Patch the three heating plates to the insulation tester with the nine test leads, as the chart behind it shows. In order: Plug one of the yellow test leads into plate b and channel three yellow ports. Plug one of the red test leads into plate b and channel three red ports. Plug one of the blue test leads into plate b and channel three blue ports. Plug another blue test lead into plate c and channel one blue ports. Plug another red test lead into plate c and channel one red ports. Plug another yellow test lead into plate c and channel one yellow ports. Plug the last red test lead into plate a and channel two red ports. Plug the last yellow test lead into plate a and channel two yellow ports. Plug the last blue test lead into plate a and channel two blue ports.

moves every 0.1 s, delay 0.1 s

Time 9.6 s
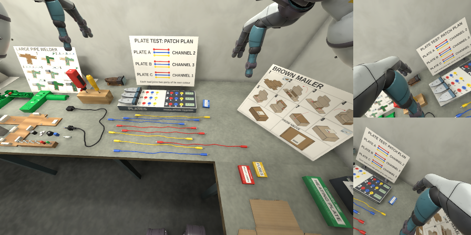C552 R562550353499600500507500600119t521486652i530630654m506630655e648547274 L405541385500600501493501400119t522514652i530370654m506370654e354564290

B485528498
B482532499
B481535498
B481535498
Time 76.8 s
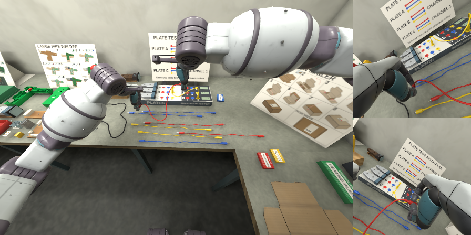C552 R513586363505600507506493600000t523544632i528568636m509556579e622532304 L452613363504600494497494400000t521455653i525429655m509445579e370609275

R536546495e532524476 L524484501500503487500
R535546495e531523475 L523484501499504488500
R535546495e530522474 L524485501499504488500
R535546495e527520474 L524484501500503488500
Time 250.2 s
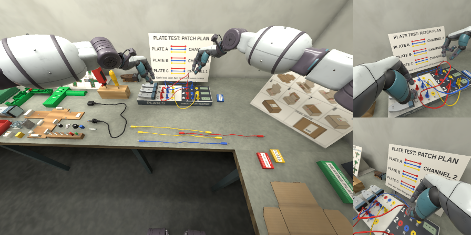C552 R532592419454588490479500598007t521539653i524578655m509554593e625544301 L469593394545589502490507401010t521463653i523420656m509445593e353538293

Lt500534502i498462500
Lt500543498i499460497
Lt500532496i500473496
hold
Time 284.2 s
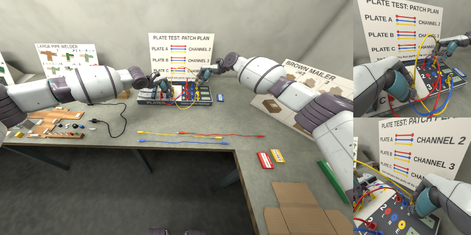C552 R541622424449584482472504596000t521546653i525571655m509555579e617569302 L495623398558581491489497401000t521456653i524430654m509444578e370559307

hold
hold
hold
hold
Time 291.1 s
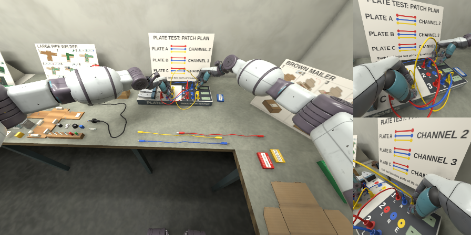C552 R541625424449584482472504596000t520546653i524571655m509556579e616571302 L495623398558581491489497401000t521457653i524427655m508446593e370559307

Lt500497499i500505499
Lt501488496i502515495m500500497
Lt502480493i504523492m500500496
Lt503477492i505525490m500500496
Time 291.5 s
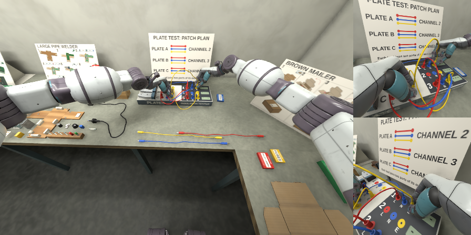C552 R541625424449584482472504596000t521546653i525571655m509556579e616571302 L495623398558581491489497401000t521455653i524428655m508446590e370559307

Lm500500496
Li502524490m500500496
Lt504478492i497523490m500500496
Lm500500496
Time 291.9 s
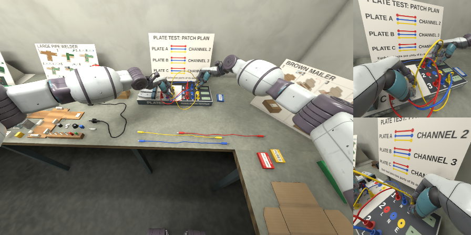C552 R541625424449584482472504596000t521546653i525571655m509556579e616571302 L495623397558581490489496401000t518453652i531431655m508445585e370558307

hold
Li502525490m500500496
hold
L500504500
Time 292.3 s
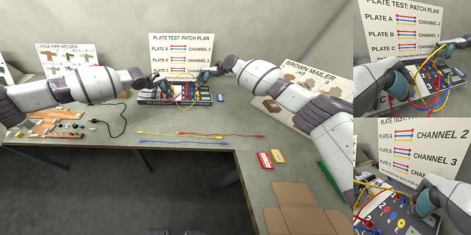C552 R541625424449584482472504596000t521546653i525571655m509556579e616571302 L495623398558581491489497401000t517453652i529431655m508445580e370558307

L500508500t506477492i499524489m500499499
L501512500
R501499501 L500517500
R501499501 L499519499
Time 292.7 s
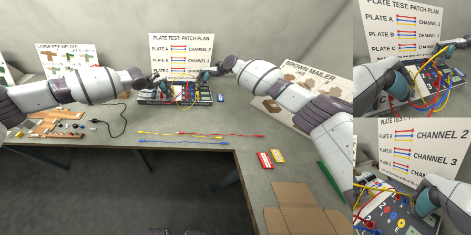C552 R541625424449584482472503596000t520546653i525571655m509556579e616571303 L495623398559580491488497401000t517454653i524431655m508444579e370560307

L499518499
hold
hold
Lt506486494i504520491
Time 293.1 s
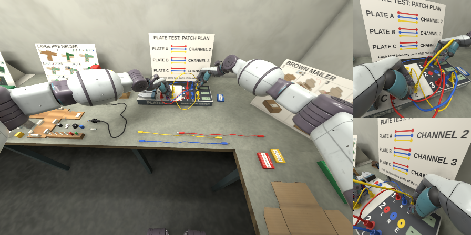C552 R542625424449584482472504596000t520546653i525571655m509556579e616571302 L494626399559581491489497401000t517445650i525434654m508444579e370560306

Li504521491
hold
L505503496
L505500496
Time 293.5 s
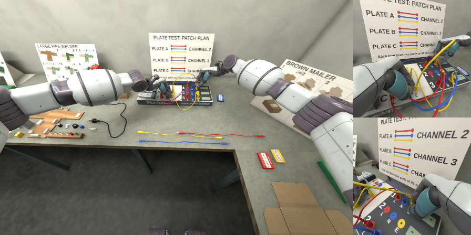C552 R542625424449584482472504596000t520546653i525571655m509556579e616571302 L494626399559581491489497401000t517445650i525434654m508444579e370560306

L505500496t505503502i500503499m500502514e501496502
L505500496t506494499i502511496m500502510
Lt507485494i504520491m500500503
Lt507483493i504522490m500500496
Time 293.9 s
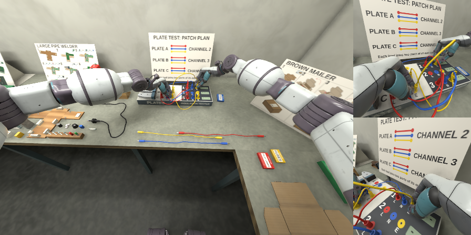C552 R542625424449584482472504596000t520546653i525571655m509556579e616571302 L494626398558581491489497401000t517445650i526432654m508446587e370559307

hold
Lt505485494m500500496
hold
Lt504492497i497517493m501500500
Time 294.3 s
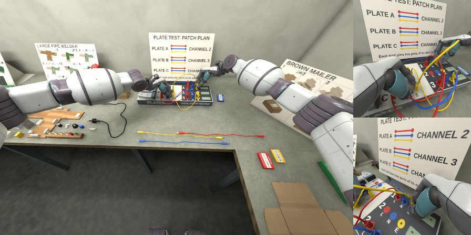C552 R542625424449584482472504596000t520546653i525571655m509556579e617571302 L493626398558581491490496401000t520444650i532433655m509446583e370559306

Lt503505501i494502498m500500506
Lt502516503i493491500m500500510
Lt503516503i495489500
Lt504517504i497490501m499498507
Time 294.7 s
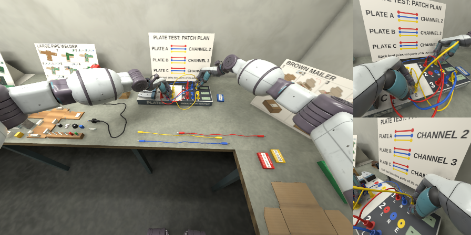C552 R541625424449584482472504596000t520546653i525571655m509556579e616571302 L494626398558581491489497401000t519453651i525428654m509447589e370559307

Lt502508501m499499506
Lt500502500i500499500m500499506
Lt499499500i500501500m500498506
Lm500498506
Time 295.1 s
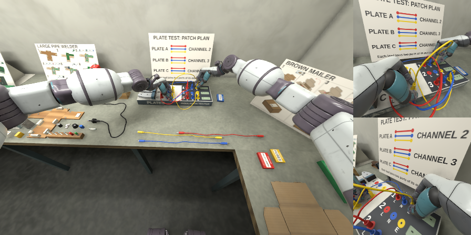C552 R541625424449584482472504596000t520546653i525571655m509556579e616571302 L494626398558581491489497401008t522463653i523421655m509447591e370559307

hold
Lm500497506
hold
Lm499497506
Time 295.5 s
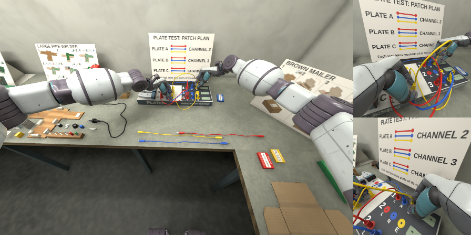C552 R542625424449584482472504596000t520546653i525571655m509556579e616571302 L494625398558581491489497401008t521462654i523422655m509446592e370559307

hold
Rt505524491 L503501501m499498505
L504496501
L504494501
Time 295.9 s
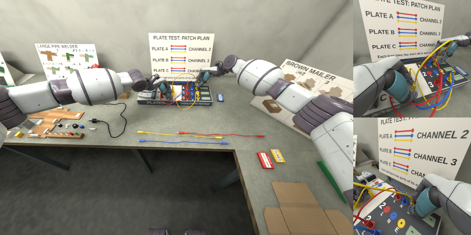C552 R542625424449584482472504596000t520546653i525571655m509556579e616571302 L494625398558581491489497401008t521462654i523422655m508445594e370559307

L504495501m500499502
L502497501
Lm500499500
hold
Lt500497500i500502500m500500498
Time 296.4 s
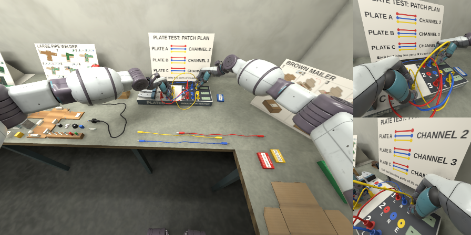C552 R541625424449584482472504596000t521546653i525571655m509556579e616571302 L495624398559581491489496401008t521462654i523422655m508444596e370559307

Lt500494500i501505500m500501498
Lt500494500i501505500
Lt500494500i501505500m500501499
Lt500494500i500505500
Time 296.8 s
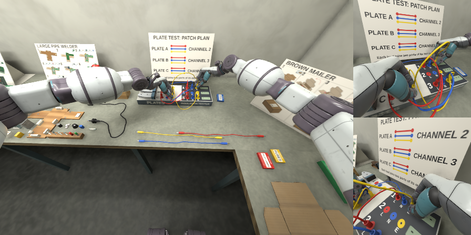C552 R541625424449584482472504596000t521546653i525571655m509556579e616571302 L495624398559580490489496401000t521456654i524427655m508446593e370559307

Lt500495499i500505499m500500499
Lt501484495i502515495m500500497
Lt502475491i504525491m500501496
Lt503472489i505527489m500500496
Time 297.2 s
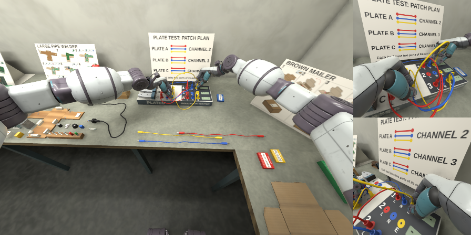C552 R541625424449584482472504596000t521546653i525571655m509556579e616571302 L495624398559580490489496401000t521454654i524428655m508446591e370559307

Lm500500496
Lm500500496
Lm500500496
hold
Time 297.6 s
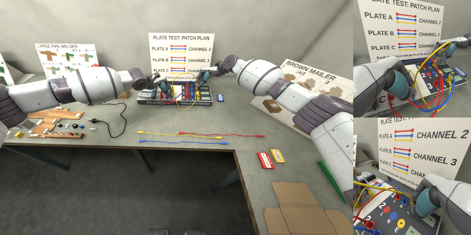C552 R541625424449584482472504596000t521546653i525571655m509556579e616571302 L495624398559581490489496401000t520454654i524429655m508446586e370558307

Lm500500496
hold
L501501500m500500496
L501506500
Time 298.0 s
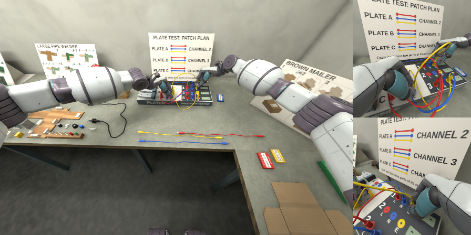C552 R541625424449584482472504596000t521546653i525571655m509556579e616571302 L495624398558581490489497401000t520454654i524429655m508445582e370558307

L500510500m500499497
L500515499
L500517499
hold
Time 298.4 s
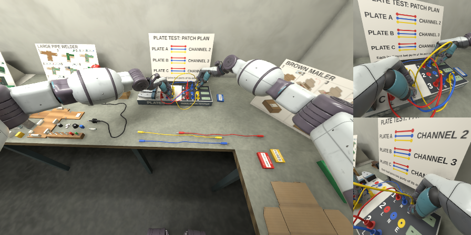C552 R541625424449584482472503596000t520546653i525571655m509556579e616571303 L495625399559580491488497401000t521454654i525429655m508444579e371560307

hold
hold
R500498501 L502504499
R500497501 L502498499
L502497499
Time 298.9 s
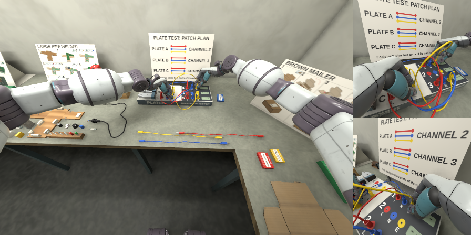C552 R541625424449584482472504596000t520546653i525571655m509556579e616571302 L495625398559581491489497401000t521454654i525429655m508444579e371560307

L502497499
hold
hold
hold
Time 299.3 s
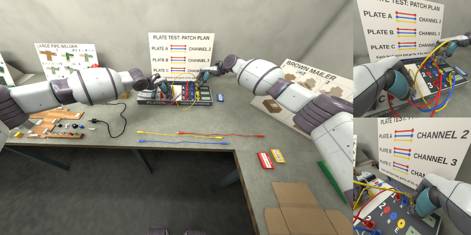C552 R541625424449584482472504596000t520546653i525571655m509556579e616571302 L495625398558581490489496401000t519454653i524429655m508444579e371560307

hold
Rt504520493i503481493 Lt505473490
Rt502508498i501493498 Lt504480493i503519493m500500502
Rt500499500i500501500 Lt503494497i501506497m500504505
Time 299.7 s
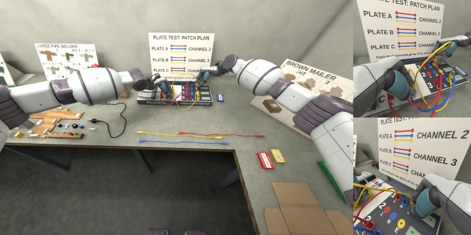C552 R541625424449584482472504596000t520546653i525571655m509556579e616571302 L495625398558581490489496401000t519454654i524429655m508444579e371560307

Lt502506499i499495499m500501512
Lt502507500i499494500m500500508
Rt501500500i500501500 Lt502507500i499493500m500499506
Rt501498500i500502500 Li500496500m500499506
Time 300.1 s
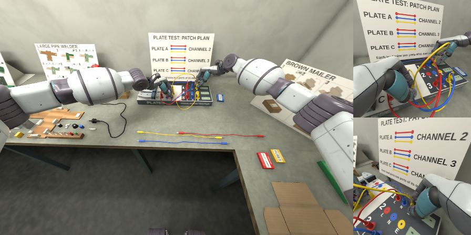C552 R541624424449584482472503596000t520544653i524573655m509556579e616571302 L496624398558581491489497401004t521460653i524424655m509446588e371560307

Rt500494499i499505499m500500502 Lt500501500i500499500m500499506
Rt501494500m500501505 Lm500499507
Rt500497500i499503500m500499505 Lm500498506
R500499500t501499500i500500501m500498509 L500500501m499497506
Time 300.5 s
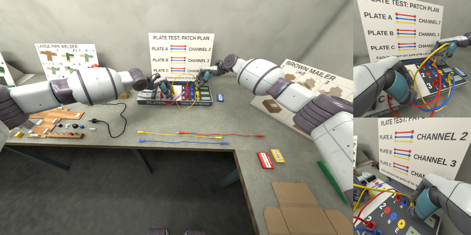C552 R541624424449584482472503596008t521539653i524578654m509556582e616571302 L496624398559581491489497401007t521462653i524422655m509447593e370560307

R500487500e504491501 L500489501e499491502
R500472501i500499500m500501504e507483501 L500474502e498483501
R500456501m500500503e508477502 L500456501m500498502e496477501
R501448499m500500503e508475501 L499446499m500499501e495474500
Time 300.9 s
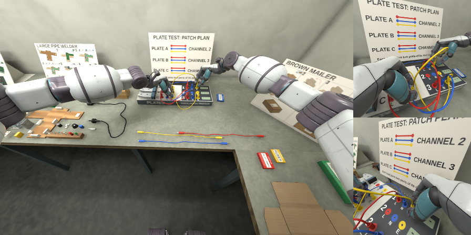C552 R541617424449584482472503596007t521538653i524578655m509555590e618565302 L496617398559580491489497401008t521462653i524422655m508445597e369554307

R507446493501501497500e516471496 L493444494500500503500m500500498e491471497
R513449488502503494500 L487447490501500506500m500501497e488469493
R519463483502504492500 L481461486502500509500
R520476483502505492500 L480475484502500510500m500501498
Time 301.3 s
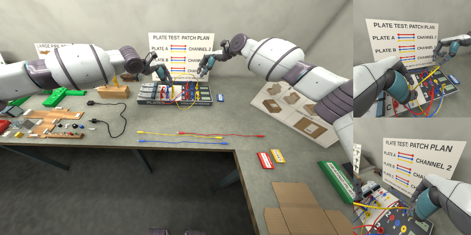C552 R545596421453587485475503597007t521538653i524578655m509554592e626553299 L492596396554584492489498401008t521462653i524422655m508445595e365543305

R515490488501503494500 L485490489500499507500m500501498
L493497496
L498501501499500501500
R499502501500500500500
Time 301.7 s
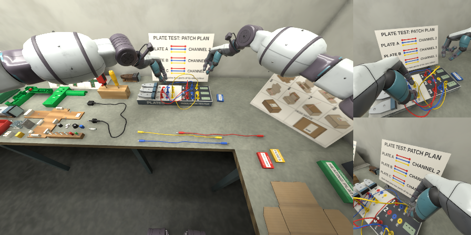C552 R550592417459590488479503598007t521538653i524578655m509554592e630550296 L486592392548588494491498400008t521462653i524422655m508446593e362541303

hold
hold
hold
hold
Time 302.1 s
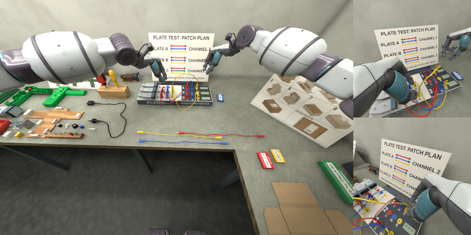C552 R550592417459590489479503598007t521538653i524578655m509554592e630550296 L486592392547588494490498400008t521462653i524422655m508446593e362540303

hold
R501500500
hold
hold
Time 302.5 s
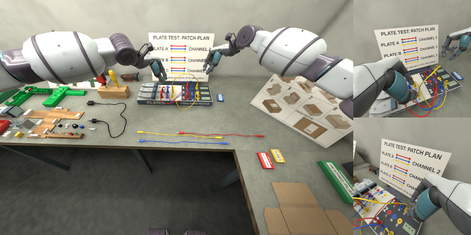C552 R550592417459590489479503598007t521538653i524578655m509554592e631550296 L486592392547588494490498400008t521462653i524422655m508446593e362540303

hold
hold
Rt500499501i500502501
Rt500489502i499514502
Rt500472503i498532502
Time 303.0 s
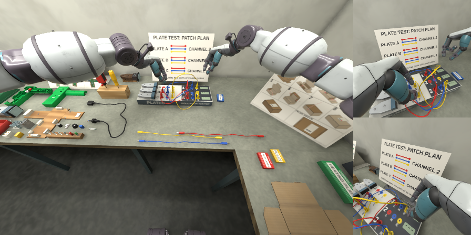C552 R550592417459590489479503598013t521535654i523582656m509554592e631550296 L486592392547588494490498400008t521462653i524422655m508446593e362540303

Rt500460500i498542498
Rt500461497i499535495
Rt500475496
Rt500488497
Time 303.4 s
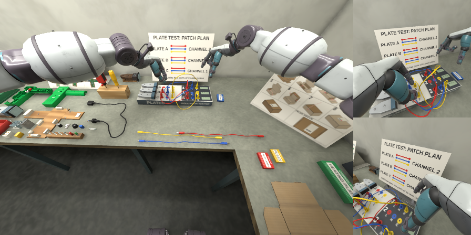C552 R550592417459590489479503598080t521490653i521627653m509554592e631550296 L486592392547588494490498400008t521462653i524422655m508446593e362540303

hold
hold
hold
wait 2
R501501498t500503501i500498501 L501500499t500501500i500499500
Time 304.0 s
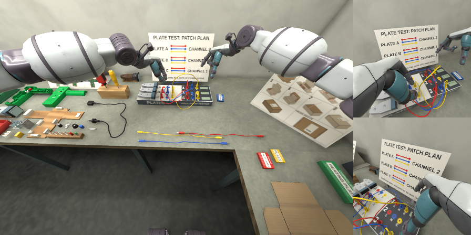C552 R550592417459590489479503598085t521486652i521629653m509554592e631550296 L486592392548588494490498400008t521462653i524422655m508446593e362540303

R510505487500501498500t500509502i500490502 L502500490501501502500t500504500i499496500
R520511475501502496500t500512501i500486502 L504500480501502504500i499495500
R530515464502504495500t500512501i500486501 L505499469501502505500t500503500
R534516458502504495500t500510500i500489500e537497461 L507498463501502506500e495493494
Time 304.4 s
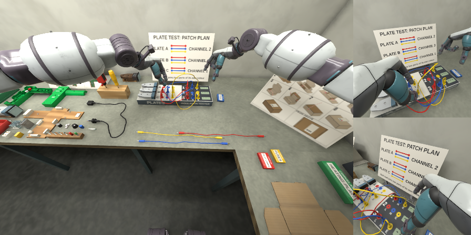C552 R556596408463592491482502598065t521499654i521615655m509554592e639551287 L487592385544590494489499401013t521466653i523418655m508446593e361540301

R536517456502504494500t500510500i500490500 L507498461501502507500e496491496
R535518456501504493500t500510500i500490495 L507499461500503507500e497492497
R535519457501504493500t500509497i501490489 L507501461500503507500e498494498
R535518457501503494500t501509491i503491485 L507500461500503507500
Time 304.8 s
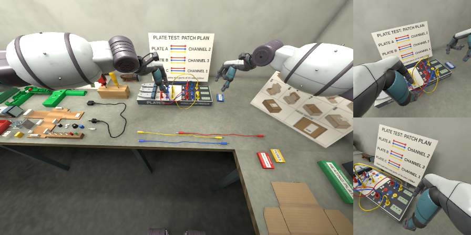C552 R572604389472596496489500599043t521513652i522598646m509554592e652549270 L489592367534594495485500401014t521466653i523417655m508446593e359537300

R535518456501503494500t502510485i503492486 L507499460500503508500
R535518456501504494500t502509483i502491491 L507499460500503508500
R535518456501504493500t501507489i501491497 L508500460501503507500e503493503
R535519456501504493500t501507494i501494499 L507503461501503508500e504492505
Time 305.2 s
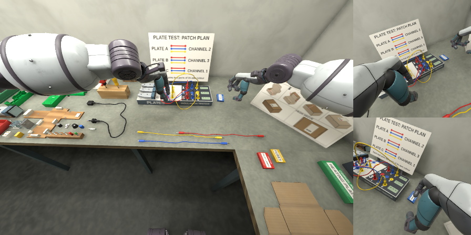C552 R586611371481598500494499600025t524525634i525586635m509554592e661548251 L491592351525597496482500402014t521466653i523417655m508446593e359535300

R534518457501504493500t500509498i500495500 L507510464500503509500e508495509
R535519457501504494500t500508500i500495500 L506519469500504509500e512501511
R535519457501504494500t500504500 L505529478500504509500e514506513
R535520457501504493500i500498500 L504536487500503509500e513510514
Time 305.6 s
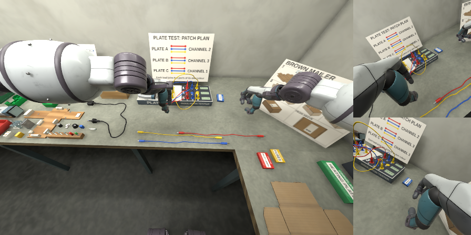C552 R600619353490599503500497600014t524533633i526581635m509554592e667546232 L492601340513599496477499403014t521466653i523417655m508446593e363535303

R534518457501504493500t500501500 L503539494501503508500
R534518457502504494500t500503500 L502539498501503508500
R534518458502503494500t500500499i500498499 L500537500501502507500
R532518460501503494500t501504498i501495498m500500498 L501533500501502506500e513512510
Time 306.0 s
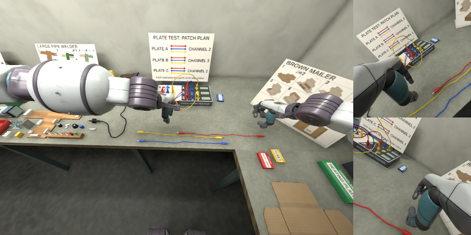C552 R614626336499600506505494600012t524534633i526580635m509554592e670541212 L492616340503600497474498403014t521466653i523417655m508446593e368542308

R528515466501503495500t500499500i500499500m500500501 L501527499501502505500
R521511474501503496500t500502500i500499500m499500500 L501520500
R512507485t500500501i500503501m500500501 L500512501500500502500
R504503494 L500505501500500501500
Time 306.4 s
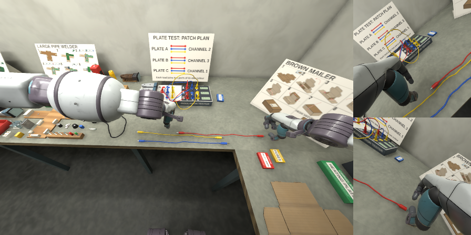C552 R621630327504600507508492599010t524536633i526578635m508554592e670537202 L492623339499600498473498404014t521466653i523417655m508446593e371546310

R501501500499500499500 L500500500
hold
hold
hold
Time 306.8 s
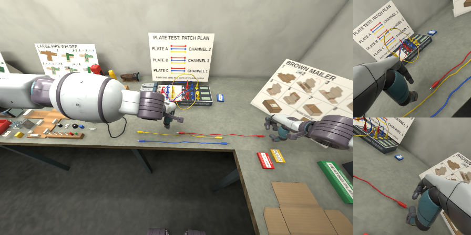C552 R622631326505600507508493599011t524536633i526580635m509554592e670537202 L493623339498600498473498404014t521466653i523417655m508446593e372546310

hold
R495510501
R491520503
R490526503
R494523503500499500500
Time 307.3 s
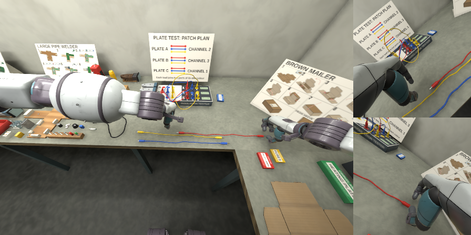C552 R619637327505600506508493599011t524536633i526580635m509554592e670540206 L493623339498600498473498404014t521466653i523417655m508446593e372546310

R496520501
R498515500
R499508500
R500503500
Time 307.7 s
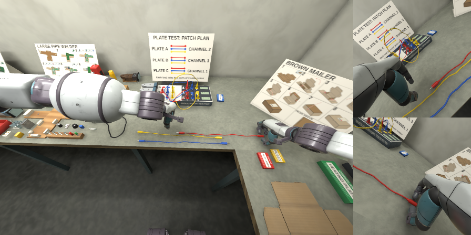C552 R618643328504600506507493600011t524536633i526580635m509554592e670542209 L493623339498600498473498404014t521466653i523417655m508446593e372546311

Ri499500500
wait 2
Rt500503501i500497500
Rt500504501i500496501
Ri500495501
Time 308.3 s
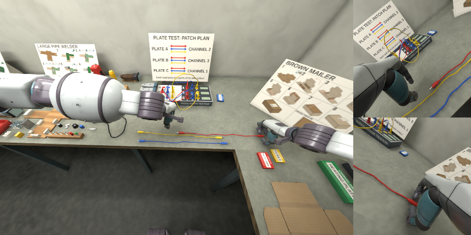C552 R618643328504600506507493600008t524538633i526578635m509554592e670542209 L493623339498600498473498404014t521466653i523417655m508446593e372546311

Ri500495500
Rt500502500i501495500
Rt500502500i501495500
Rt500503500i500495500
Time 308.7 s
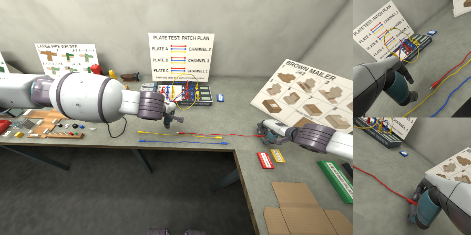C552 R618643328504600507507493600001t524541633i527571635m509554592e670542209 L493623339498600498473498404014t521466653i523417655m508446593e372546311

Rt500504500i500495500
Rt500499500i500501500
Rt501504498i501497498m500500499
Rt502509496i502492496m500499496
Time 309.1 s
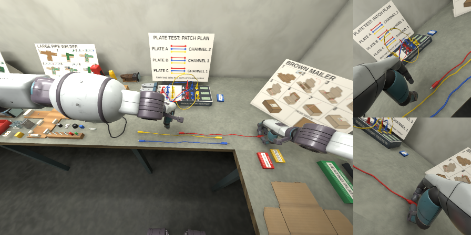C552 R618643328504600506507493600000t524542632i527570635m509554592e670542209 L493623339498600498473498404014t521466653i523417655m508446593e372546310

Rt502512495i502488494
Rm500500496
Rt502512495i502488494m500500496
Rm500500496
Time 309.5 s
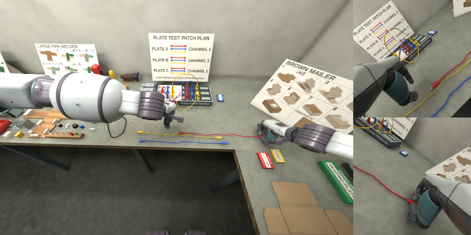C552 R618643328504600507507493600000t524544632i527569634m509554587e670542209 L493623339498600498473498404014t521466653i523417655m508446593e372546310

Rm500500496
Rm500500496
R500499500
R500486500m500500497
